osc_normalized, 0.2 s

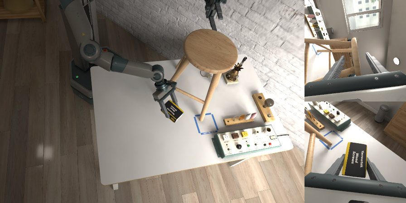R 875 -327 917, 61 -11 -79, -17 -99 0, 72. L 822 178 1175, 59 -80 0, 0 0 100, 80. Camera 961 -930 2016, -17 46 -87, 83 54 13

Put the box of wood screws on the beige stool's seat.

[0.009, 0.000, 0.299, 0.006, -0.006, 0.047, 0.03, 0.000, 0.000, 0.000, 0.000, 0.000, 0.000, -0.25]
